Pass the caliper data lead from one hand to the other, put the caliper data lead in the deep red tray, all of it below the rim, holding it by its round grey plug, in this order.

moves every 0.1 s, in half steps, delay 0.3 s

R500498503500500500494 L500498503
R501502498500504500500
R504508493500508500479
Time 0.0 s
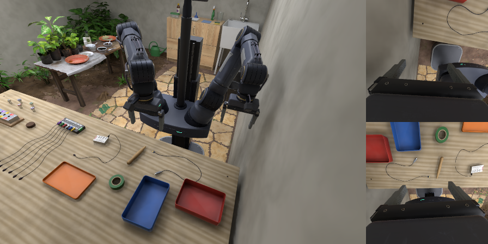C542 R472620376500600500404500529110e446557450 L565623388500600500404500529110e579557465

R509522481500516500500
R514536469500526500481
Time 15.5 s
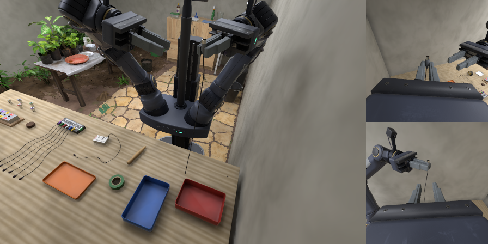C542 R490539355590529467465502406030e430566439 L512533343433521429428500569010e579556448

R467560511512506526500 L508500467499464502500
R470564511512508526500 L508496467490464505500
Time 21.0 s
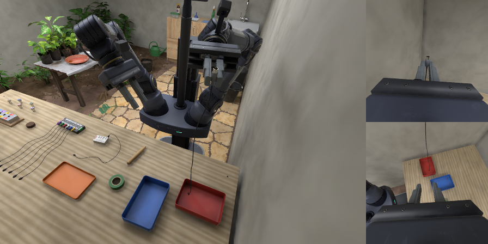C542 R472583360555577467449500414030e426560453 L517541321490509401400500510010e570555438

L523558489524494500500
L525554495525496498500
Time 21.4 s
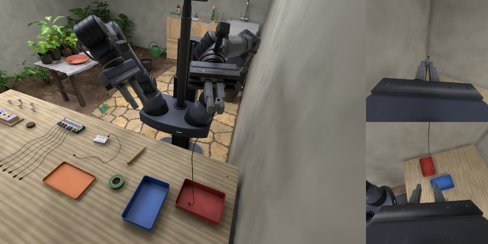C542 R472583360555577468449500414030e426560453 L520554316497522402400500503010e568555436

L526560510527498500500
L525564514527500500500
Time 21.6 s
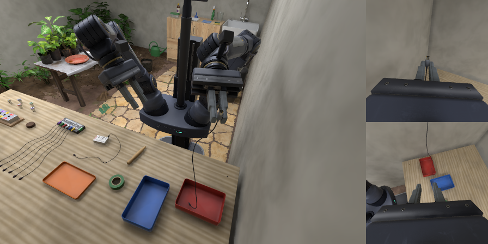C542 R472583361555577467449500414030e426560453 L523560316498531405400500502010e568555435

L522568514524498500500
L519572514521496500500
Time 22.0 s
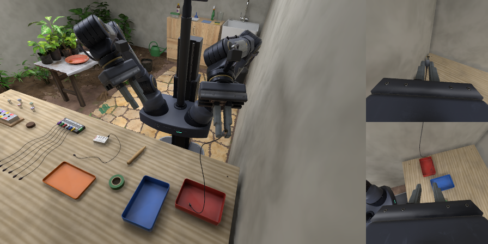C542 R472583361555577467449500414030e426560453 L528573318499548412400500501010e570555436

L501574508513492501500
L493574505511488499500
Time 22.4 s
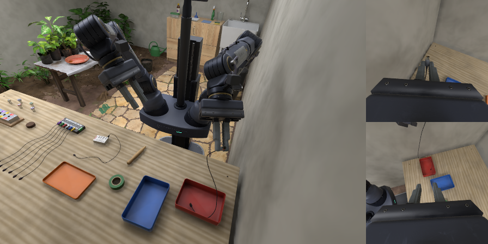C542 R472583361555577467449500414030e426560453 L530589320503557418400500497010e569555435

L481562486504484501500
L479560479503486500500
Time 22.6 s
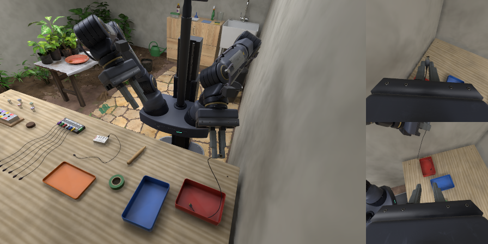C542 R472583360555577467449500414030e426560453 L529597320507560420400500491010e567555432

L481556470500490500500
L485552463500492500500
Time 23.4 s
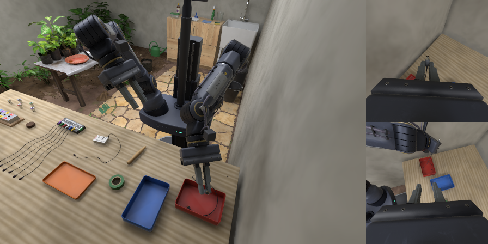C542 R472583360555577467449500414030e426560453 L523619305517561423402500479010e552560414

L487546454494500500500
L485546463496500499500
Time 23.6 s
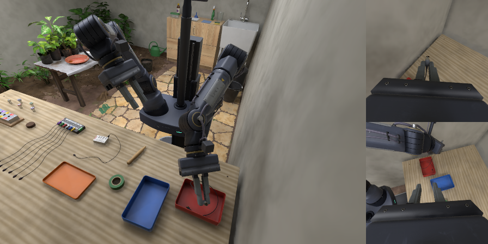C542 R472583360555577467449500414030e426560454 L522624299517560422402501479010e549563409

L483548474496498499500
L483550486
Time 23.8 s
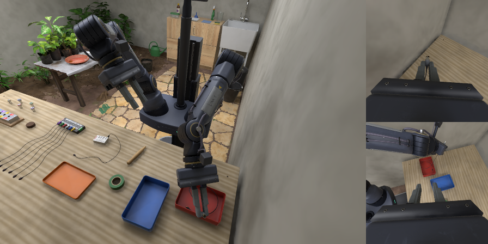C542 R472583360555577467449500414030e426560454 L521629293517559421402500479010e545566405

L485552502502498501500
L489552519509498502500
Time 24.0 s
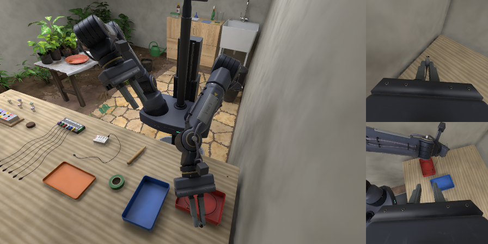C542 R472583360555577467449500414030e426560454 L519634290518558420402500479010e542569401

L494548543513500503500
L500548561519502503500
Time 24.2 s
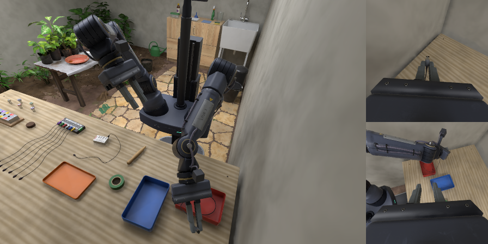C542 R472583360555577467449500414030e426560454 L517640290518558420402500478010e539571399

L507546580524504505500
L512544590529504507500
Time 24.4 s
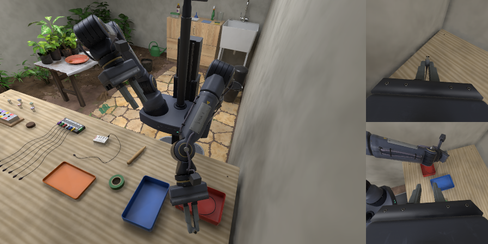C542 R472583360555577468449500414030e426560454 L517645293518561423403500478010e539571399

L515544595533506508500
L517544590534506506500
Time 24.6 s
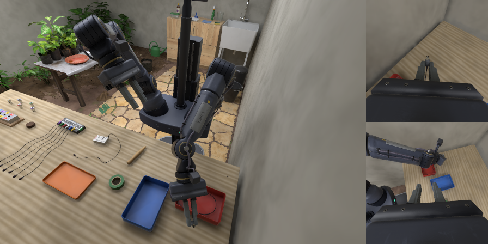C542 R472583361555577468449500414030e426560454 L517650301516567428402500479010e541569401

L521544582539506507500
L520544568539504507500
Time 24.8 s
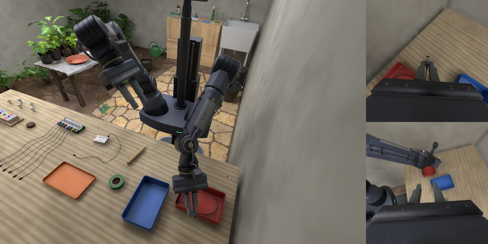C542 R472583361555577468449500414030e426560454 L518654310512575435402500481010e546567404

L522544551540504506500
L521544534539504505500
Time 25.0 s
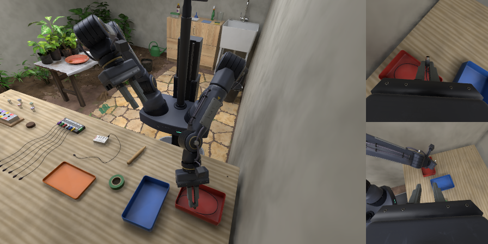C542 R472583361555577468449500414030e426560454 L520659319509583445401500483010e551566405

L520544517537504506500
L519542506536502508500
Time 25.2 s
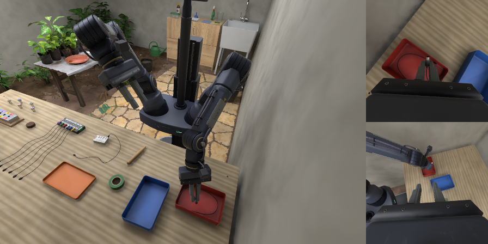C542 R472583361555577467449500414030e426560453 L523664324507590457401500484010e555567404

L518540497534502506500
L515534492530502505500
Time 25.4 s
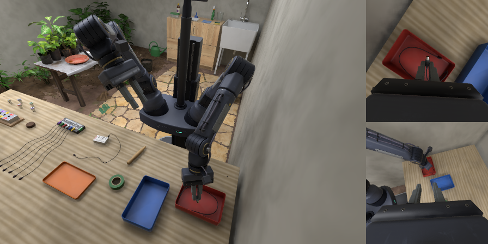C542 R472583360555577467449500414030e426560453 L525668326505595469401500486010e557570400

L512526489521502503500
L508516491513500501500
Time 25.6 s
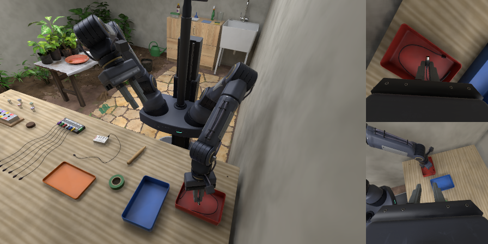C542 R472583360555577467449500414030e426560454 L526673326502598482401500486010e559575395

L504506495506500500500
hold
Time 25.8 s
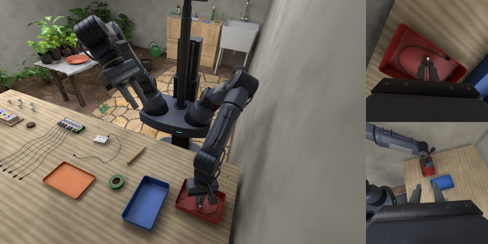C542 R472583360555577467449500414030e426560454 L528676325501600490401500487010e560579391

hold
hold
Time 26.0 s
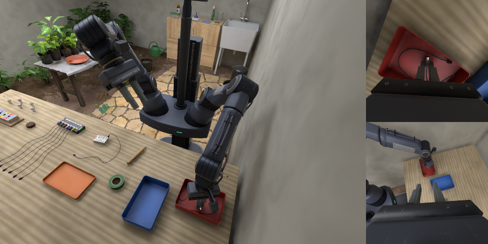C542 R472583360555577467449500414030e426560454 L528677324501600493401500487010e560581389

hold
hold
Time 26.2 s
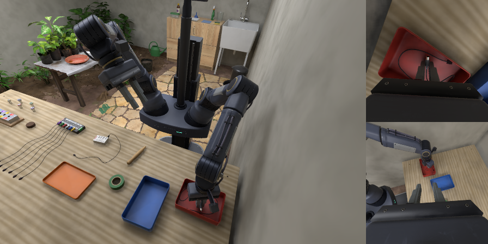C542 R472583361555577467449500414030e426560454 L528677324501600493401500487010e560581389

hold
hold
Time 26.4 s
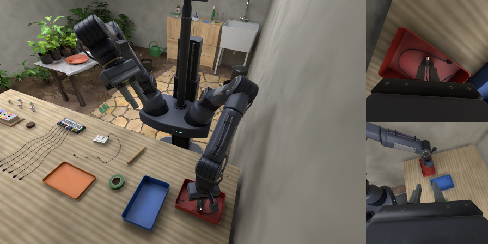C542 R472583361555577468449500414030e426560454 L528677324501600493401500487010e560581389

hold
hold
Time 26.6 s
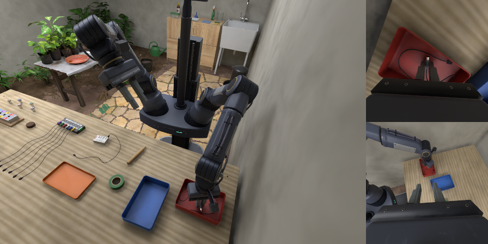C542 R472583360555577468449500414030e426560454 L528677324501600493401500487010e560581389

hold
hold
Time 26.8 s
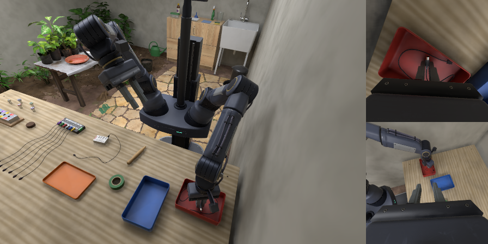C542 R472583360555577468449500414030e426560454 L528677324501600493401500487010e560581389

hold
hold
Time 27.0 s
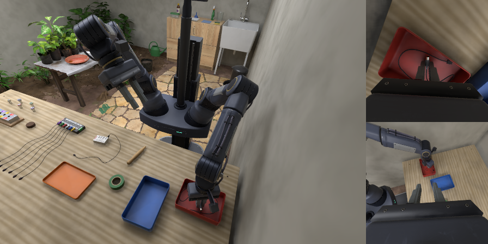C542 R472583360555577468449500414030e426560454 L528677324501600493401500487010e560581389

hold
hold
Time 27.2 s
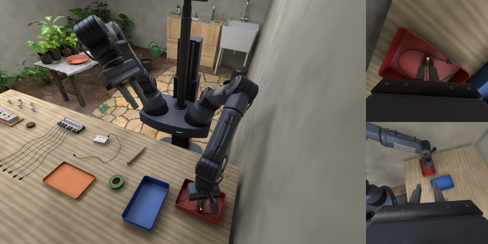C542 R472583360555577468449500414030e426560454 L528677324501600493401500487010e560581389

hold
hold
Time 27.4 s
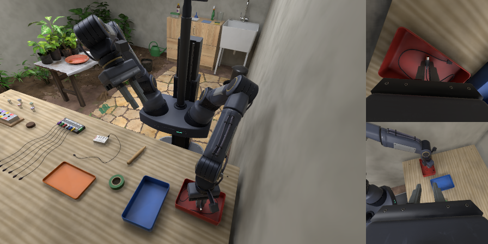C542 R472583360555577468449500414030e426560454 L528677324501600493401500487010e560581389

hold
hold
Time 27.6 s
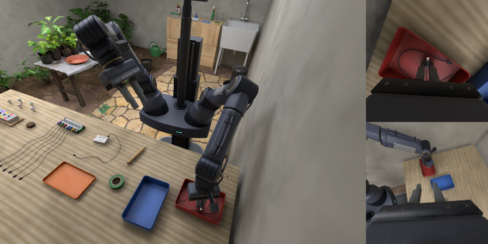C542 R472583360555577468449500414030e426560454 L528677324501600493401500487010e560581389

hold
hold
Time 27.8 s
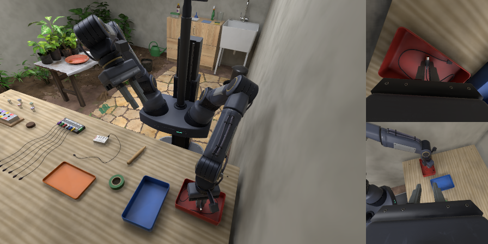C542 R472583360555577468449500414030e426560454 L528677324501600493401500487010e560581389

L500498503500500500512
hold
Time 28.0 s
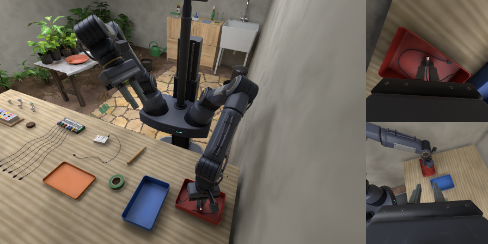C542 R472583360555577468449500414030e426560454 L528677324501600493401500487010e560581389

hold
hold
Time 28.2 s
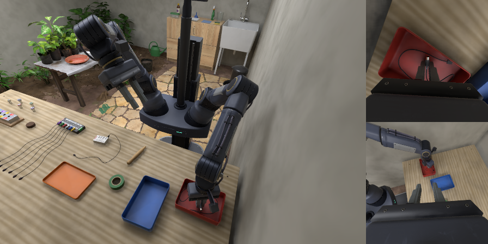C542 R472583360555577468449500414030e426560454 L528677324501600493401500487010e560581389

hold
hold
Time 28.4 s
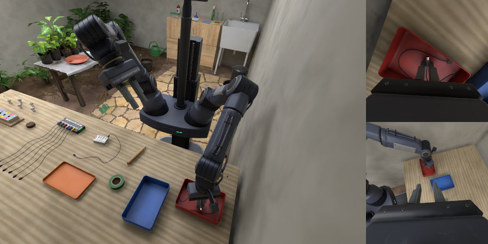C542 R472583360555577468449500414030e426560454 L528677324501600493401500487015e560581389

L499494502
L499482502
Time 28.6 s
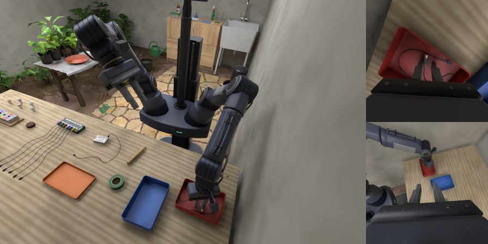C542 R472583360555577468449500414030e426560454 L528677324501600493401500487022e560581389

L499462502
L500438503
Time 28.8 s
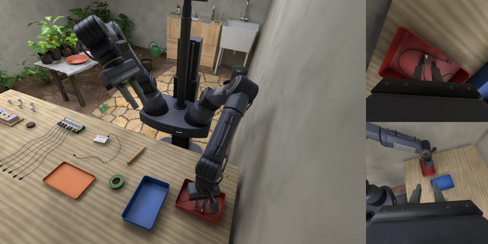C542 R472583360555577468449500414030e426560454 L528676324501600493401500487022e560581390

L499420504
L498410506e510476525
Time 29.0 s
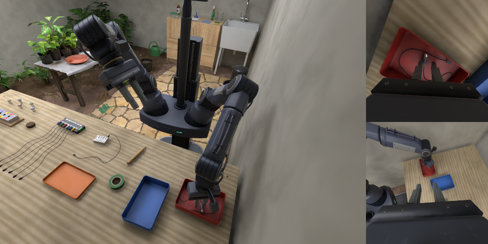C542 R472583360555577468449500414030e426560454 L528673324501600493401500487022e560580391

L498410509
L501412508
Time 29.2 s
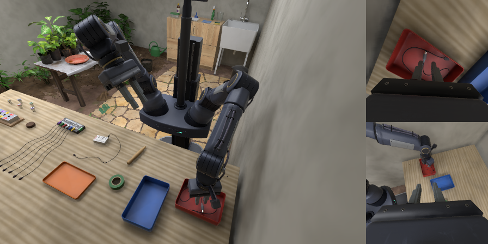C542 R472583360555577468449500414030e426560454 L528666324501600493401500487022e560577393

L499426510
L499446507
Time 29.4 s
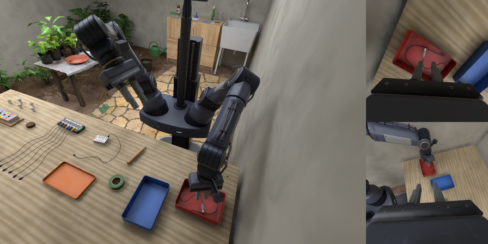C542 R472583361555577468449500414030e426560454 L528656325501600493401500487022e562574396

L500470506
L499486504
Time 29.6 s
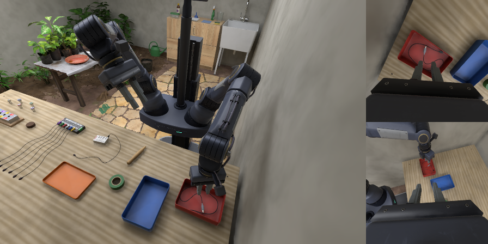C542 R472583361555577468449500414030e426560454 L528648325501600493401500487022e562572398

hold
hold
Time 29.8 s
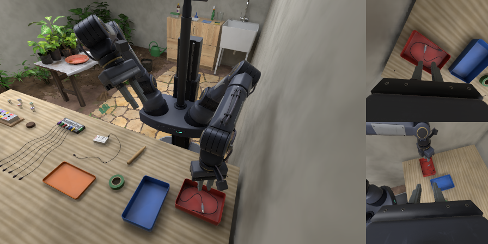C542 R472583361555577468449500414030e426560454 L528645326501600493401500487022e561571399

hold
hold
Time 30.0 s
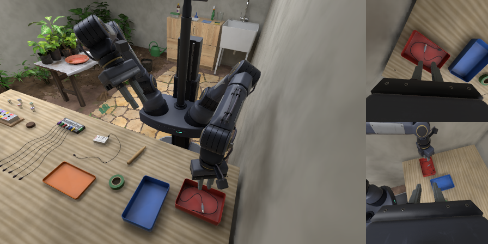C542 R472583360555577468449500414030e426560454 L528644326501600493401500487022e561571399

hold
hold
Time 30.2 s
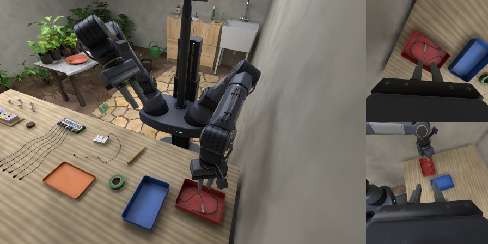C542 R472583360555577468449500414030e426560454 L528644326501600493401500487022e561571399

hold
hold
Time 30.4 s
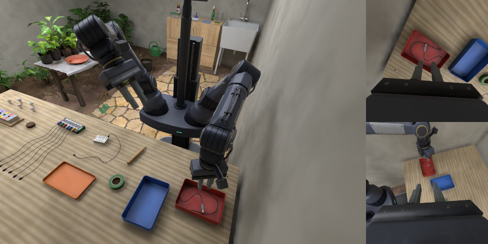C542 R472583360555577468449500414030e426560454 L528644326501600493401500487022e561571399

hold
hold
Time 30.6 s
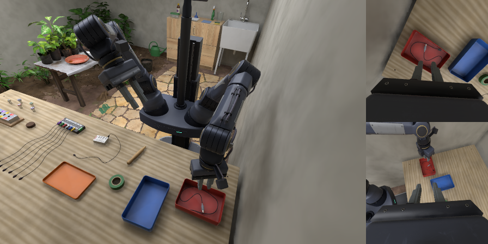C542 R472583360555577468449500414030e426560454 L528644326501600493401500487022e561571399

done
